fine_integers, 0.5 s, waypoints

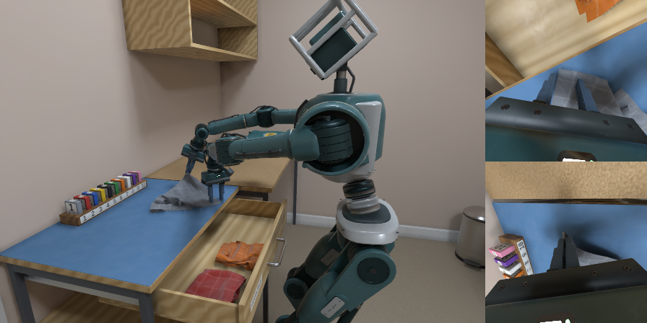R 688 -275 880, 39 -1 -92, -90 -20 -38, 2. L 491 -121 819, 1 1 -100, 64 76 1, 38. Base. Camera 56 956 1303, 27 -92 -27, -96 -28 -2
68802,-27451,87999,-22127,18122,-4496,247,49067,-12059,81943,10759,29424,165,3764,0,0,0

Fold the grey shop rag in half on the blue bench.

68808,-27458,87999,-22144,18163,-4453,0,49076,-12051,81048,10758,29426,167,3764,-2,9,-3
